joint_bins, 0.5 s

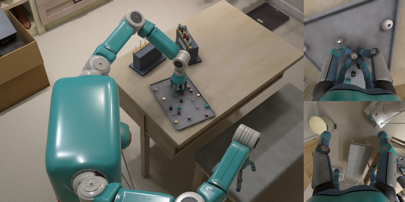R joints 98 46 -71 76 -78 99 142, 528 -178 301, 0 0 -100, 0 100 0, 126, tips 0 -73 123, 72 0 123, 0 72 123, -72 0 123. L joints 68 79 -93 97 -88 58 82, 426 448 19, 0 0 -100, 63 78 -1, 22, tips 0 18 123, 17 0 123, 0 -17 123, -17 0 123. Torso joints 448. Base. Camera 173 -791 1514, 6 61 -79, 100 -8 1

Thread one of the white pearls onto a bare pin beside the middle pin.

128 128 128 128 128 128 128 255 128 128 128 128 128 128 128 128 128 128 128 128 128 128 128 128 127 128 129 18 128 122 128 122 128 128 128 134 128 134 128 128 128 128 128 128
